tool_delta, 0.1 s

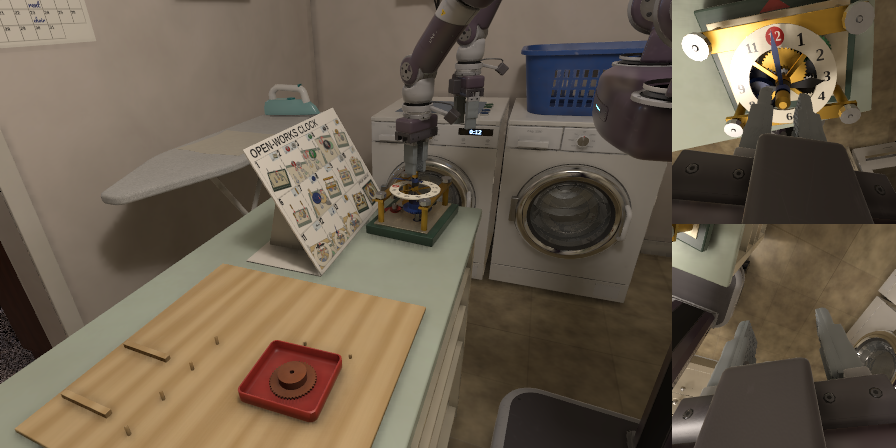R 337 266 1128, 0 100 0, -17 0 99, 60. L 173 327 947, 0 100 1, 78 0 63, 24. Base. Camera 478, -3 44 90, 100 6 0

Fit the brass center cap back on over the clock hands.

R500500500 L500500493 B500500500
